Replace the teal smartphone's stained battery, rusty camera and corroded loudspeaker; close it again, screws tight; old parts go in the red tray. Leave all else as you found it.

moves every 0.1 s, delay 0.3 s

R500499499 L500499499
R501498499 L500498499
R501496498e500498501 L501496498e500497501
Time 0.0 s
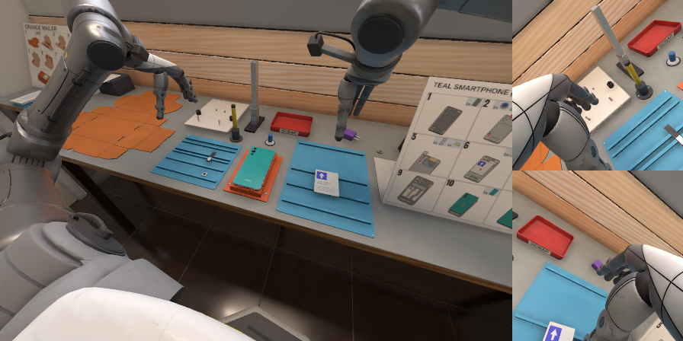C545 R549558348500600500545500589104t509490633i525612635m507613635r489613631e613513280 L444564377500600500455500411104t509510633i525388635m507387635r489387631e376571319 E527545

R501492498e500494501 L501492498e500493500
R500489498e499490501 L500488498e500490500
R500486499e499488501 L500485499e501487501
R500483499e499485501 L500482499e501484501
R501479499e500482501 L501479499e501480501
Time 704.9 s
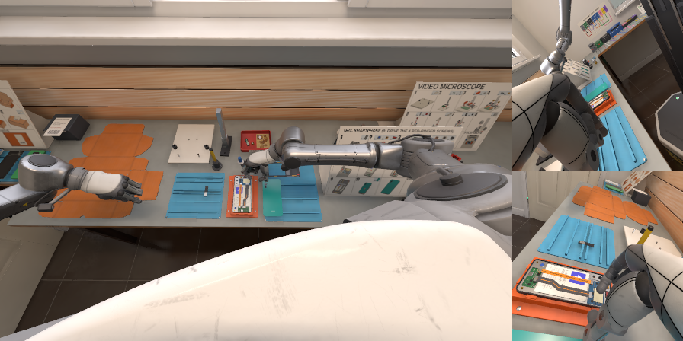C560 R504670335490596474406500535015t516529623i518572624m507548577r489544569e616604308 L407649306531595500405531500000t523452587i519449634m506453580r489456571e351570239 E482560

R513497498501511499500 L552512522
R505499499 L552512522
R502500499 L552512522
L553512523501499500500
L552512522
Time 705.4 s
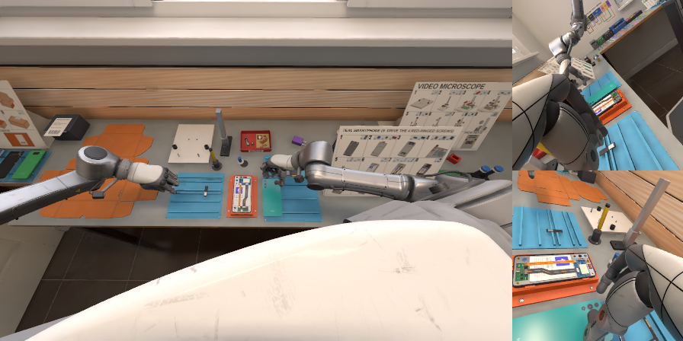C560 R516667333483597480423500563015t516529623i518572624m507547580r489544571e623608291 L430655317531595499405531500000t523452587i519449634m506453580r489456571e356579253 E482560

L552511521
L552512521
L551512521
L549513519
L545514515
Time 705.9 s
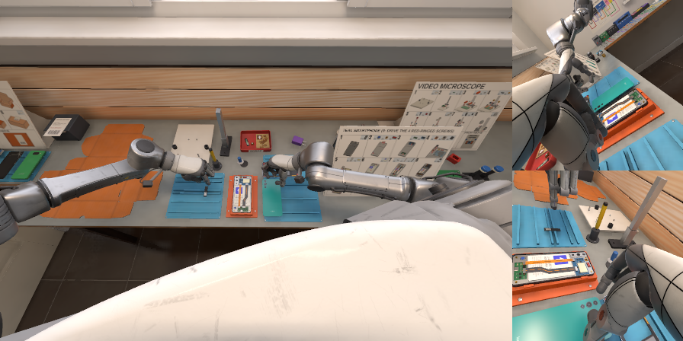C560 R516667333484597480423500564015t516529623i518572624m507547580r489544571e624608290 L460663330531595499405531500000t523452587i519449634m506453580r489456571e374590274 E482560

L537515510501499501500
L528516505
L519516502
L511515500
L504512499
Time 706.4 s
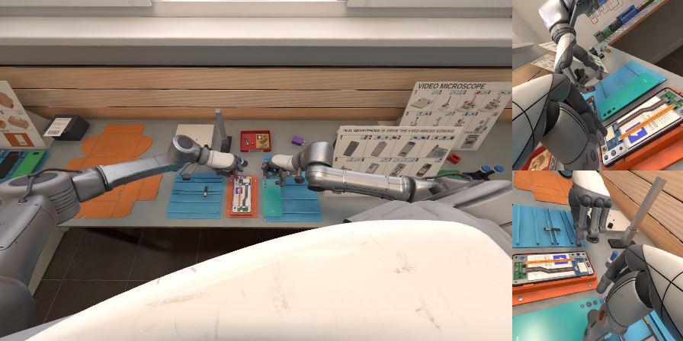C560 R516667333484597480423500564015t516529623i518572624m507547580r489544571e623608290 L483670339531595500405531500000t523452587i519449634m506453580r489456571e391598286 E482560

L501507498
L499504499
hold
hold
hold
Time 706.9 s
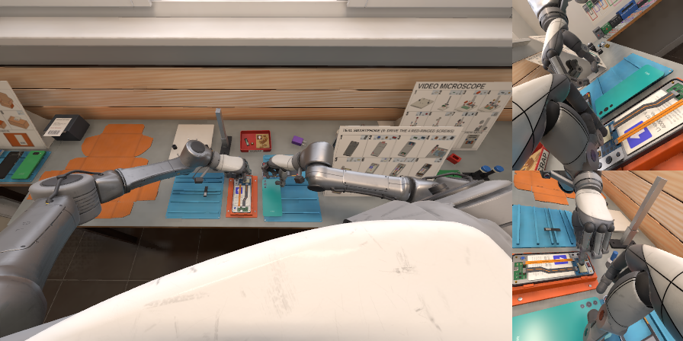C560 R516667333484597480423500564015t516529623i518572624m507547580r489544571e623608290 L487677339531595500405531499000t523452587i519449634m506453580r489456571e395602286 E482560

hold
hold
R498499498 L498499498
hold
hold
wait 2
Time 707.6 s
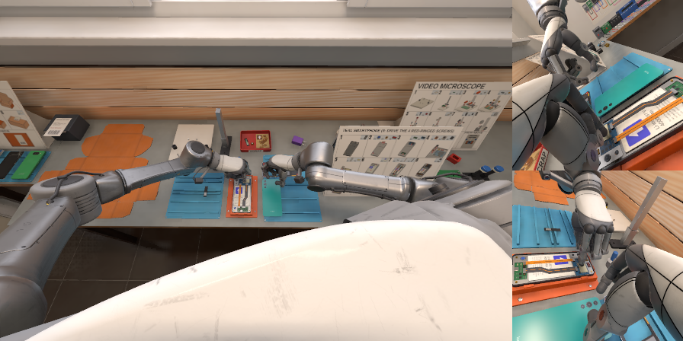C560 R516667333483597480423500564015t516529623i518572624m507547580r489544571e623608290 L487677339530595500405530499000t523452587i519449634m506453580r489456571e395602285 E482560

L499502499
L499505499
L500505499
L500506498i499499500
L500507499
L499507499
L499507499
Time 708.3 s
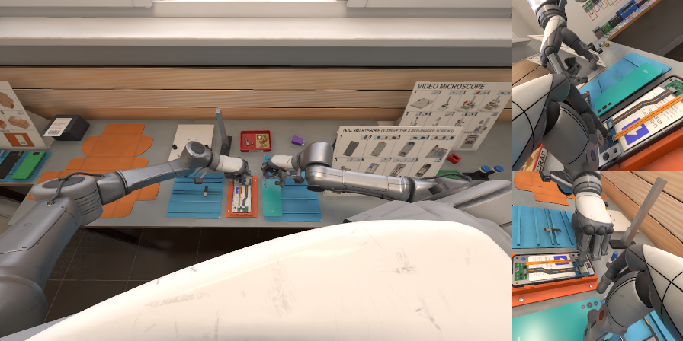C560 R516667333483597480423500564015t516529623i518572624m507547580r489544571e623608291 L487678339531595500405531500000t523452587i519449634m506453580r489456571e396603286 E482560

L499507499i499497501
hold
Li499497501
hold
hold
Rt500498500i500502500 L499505499
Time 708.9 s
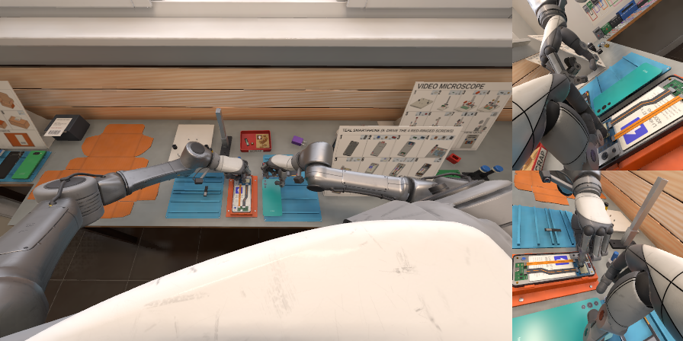C560 R516667333484597480423500564015t516529623i518572624m507547580r489544571e623609291 L487678340531595500405531500000t523452587i519449634m506453580r489456571e396603286 E482560

Rt499495500i499506500 L498503499
R499499500t499491500i499509500 L494498499
R496499499500501500500t498490502i498510502 L489492499
R488499498500504500500t498490504i499509504 L480486496
R479500497500508500500t499494503 L472482492i500501500
R467502496500512500500t499497502 L463482488
R457503495501515500500 L458483485
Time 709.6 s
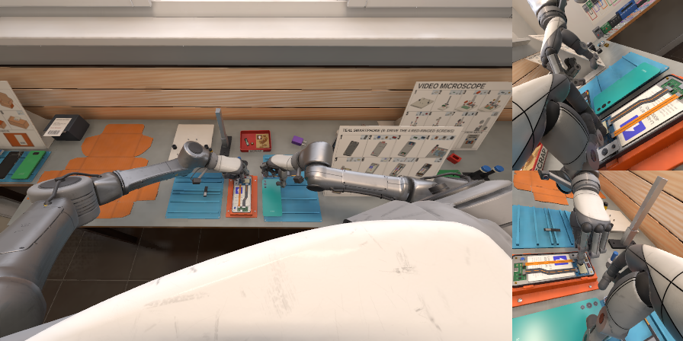C560 R515667333483597480424500565030t514519624i516583625m507547580r489544571e621611289 L484676339530595500405530499000t523452587i518447635m506453580r489456571e391600284 E482560

R449504495501518500500 L454485481
R446504495500520500500 L452486478
R444504495500520500500 L451486477
R444505495501520500500 L451486478
R444505495501520500500e425524481 L452486478
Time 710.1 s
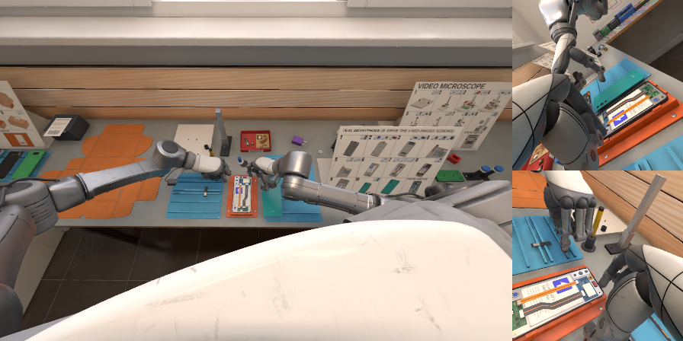C560 R495669332478596485443500582036t513515627i516587628m507547580r489544571e596633281 L463668332530595501405530499000t523452587i518448635m506453580r489456571e374592272 E482560

R444504495501521500500e431514492 L452486478
R445504495501520500500e440505510 L452486478
R447505495501519500500e448498523 L452486478
R455508496500516500500e455495521 L453486478
R465511497500513501500e461496508 L453485478
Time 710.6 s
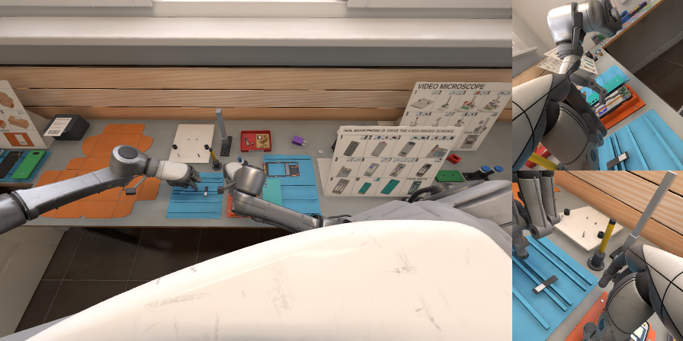C560 R469671331474596492472501596036t513515627i516587628m507547580r489544571e567643274 L441661322530595501405530499000t523452587i518448635m506453580r489456571e362584259 E482560

R478513498500509501500 L453485478
R488513498501505500500 L454486479
R496510499 L460488481
R500507500 L467489484
L477492489
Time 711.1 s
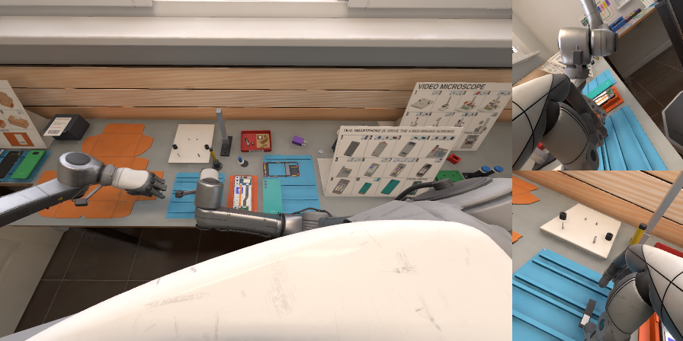C560 R447677329473596500500500600036t513515627i516587628m507547580r489544571e545642279 L413653309531595501405531499000t523452587i518448635m506453580r489456571e352572239 E482560

L485495493
hold
hold
L501499499
hold
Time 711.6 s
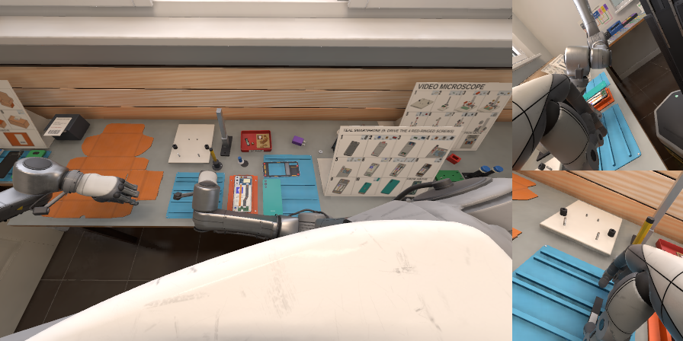C560 R446680330473596500500500600036t513515627i516587628m507547580r489544571e544642279 L399649303531595501405531499000t523452587i518448635m506453580r489456571e349567233 E482560

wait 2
R502500500 L503499500
hold
R502499500 L503499500
hold
R502499499
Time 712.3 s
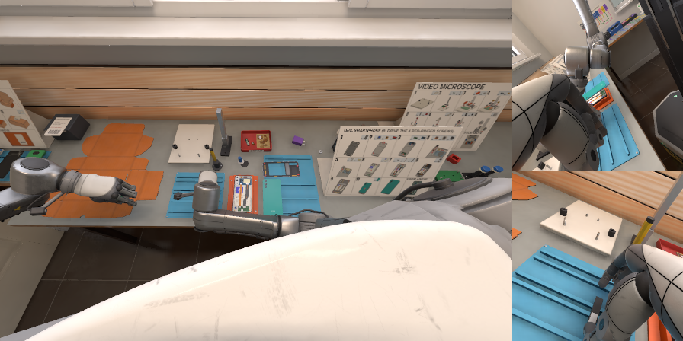C560 R446680330473596500500500600036t513515627i516587628m507547580r489544571e545642279 L399649303531595500405531499000t523452587i518448635m506453580r489456571e349567233 E482560

hold
R501500499t501503496i500497496
R501502499t501507499i501493499m500500499
R501504498499500501500t500501499i500500499m499500500
R501506498t500502501i500497500m500499500
R501507498t500510499i501489496m500500498r500500498
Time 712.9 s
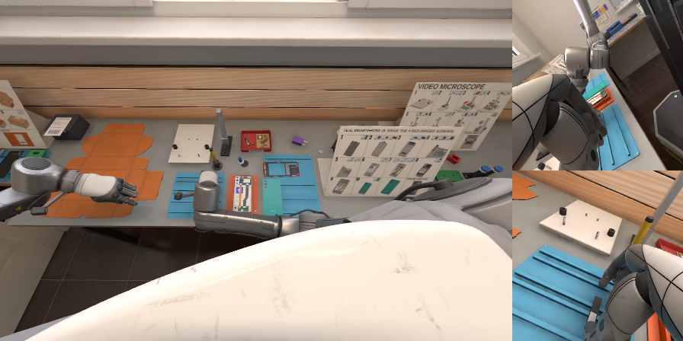C560 R447681330473596500500500600031t514518624i516583626m507547580r489544571e545642278 L399649303531595500405531500000t523452587i518448635m506453580r489456571e349567234 E482560

R501507498t500500498i500500498m501500500r500500501
R501506499t500504498i501497498m500500499r500500499
R501503499t499494499i499507501m500500501r500500501
hold
R501500499i499506501m500500501
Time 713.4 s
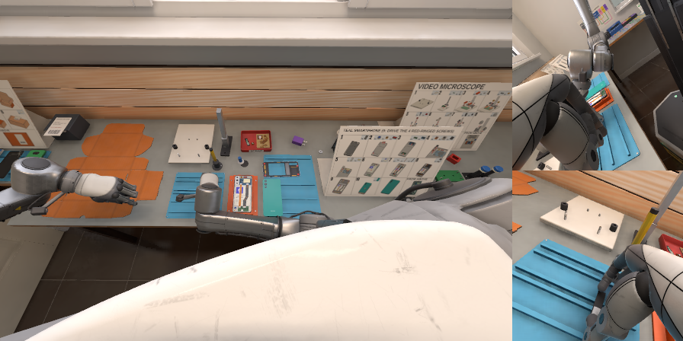C560 R447684329472596500500501600025t515522624i517579624m507547579r489544571e545643278 L399649303531595500405531499000t523452587i518448635m506453580r489456571e349567234 E482560

Ri500502500
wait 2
Rt500503499i500496499
Rt501505499i501495499
R501499500
Ri500496500
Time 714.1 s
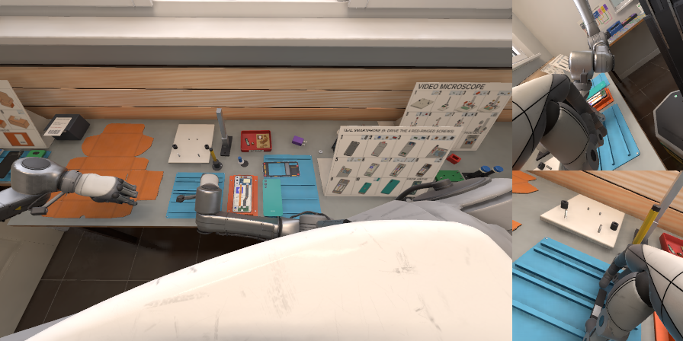C560 R447685329472596500500501600031t514518623i516584624m507547580r489544571e545643277 L399649303531595500405531499000t523452587i518448635m506453580r489456571e349567234 E482560

Ri500495500
Rt500497500i500499500
Rt499500500i501497499m500500499
Rt500505499i501494498m500500497r500500497
Rt501511498i502489497m500500496
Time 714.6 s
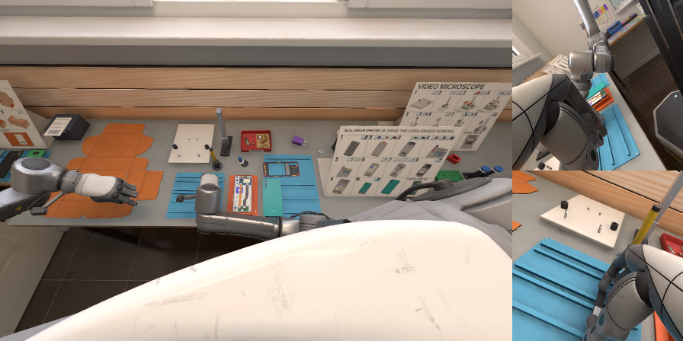C560 R446685329472596500500501600024t515522622i517578624m507547580r489544571e545643277 L399649303531595500405531499000t523452587i518448635m506453580r489456571e349567234 E482560

Rt501511498r500500497
Rt500511498m500500497r500500497
Rt501511498m500500497r500500497
Rt501511498m500500497r500500497
Rt501511498m500500497r500501497
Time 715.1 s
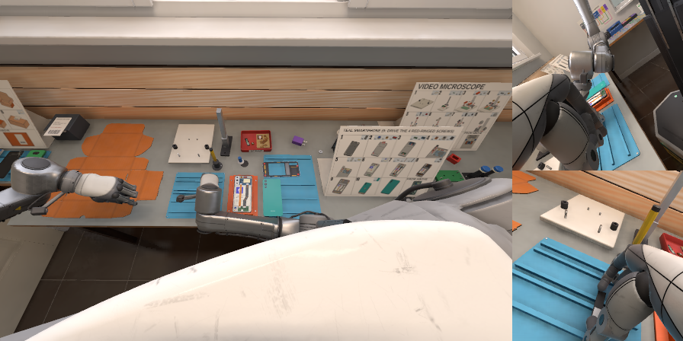C560 R447685329472596500500501600025t515521623i518577624m507547576r489544568e545643277 L399649303531595500405531499000t523452587i518448635m506453580r489456571e349567234 E482560

hold
Rt501510498m500500497r500501497
hold
Rt501511498m500501497r500501498
hold
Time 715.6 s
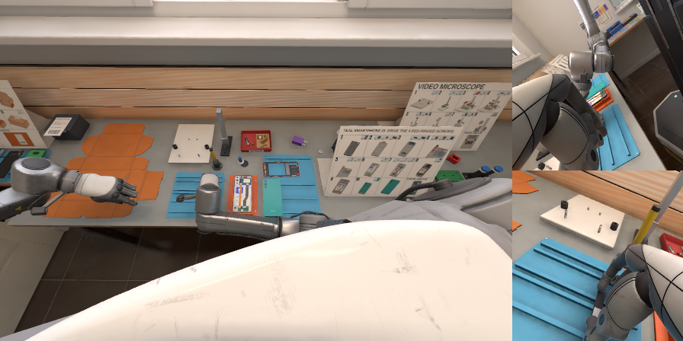C560 R447685329472596500500501600025t515521623i518577624m507547572r489545563e545643277 L399649303531595500405531499000t523452587i518448635m506453580r489456571e349567234 E482560

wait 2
R501498499
R501496499
R501495499
R501493500
R501492500
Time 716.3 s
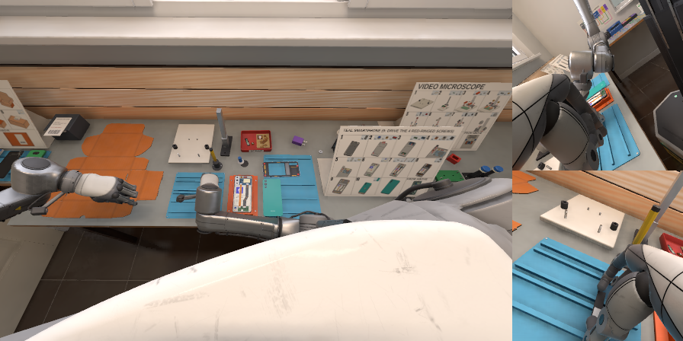C560 R447685329472596500500501600025t515521623i518577624m507548568r489546561e545643277 L399649303531595500405531499000t523452587i518448635m506453580r489456571e349567234 E482560

R501491500
R501492499e499499505
R501494499
R501496500 L501499500
hold
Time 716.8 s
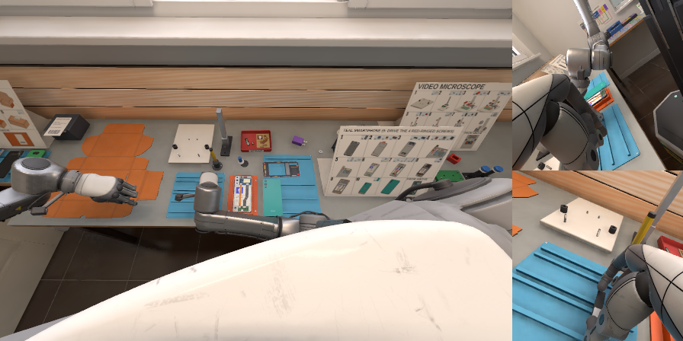C560 R447681329472596500500501600025t515521623i518577624m507548568r489546561e545643277 L399649303531595500405531499000t523452587i518448635m506453580r489456571e349567234 E482560

hold
R501499499
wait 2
R501498500
R501496499
R502492499500499500500
R504490498500497500500
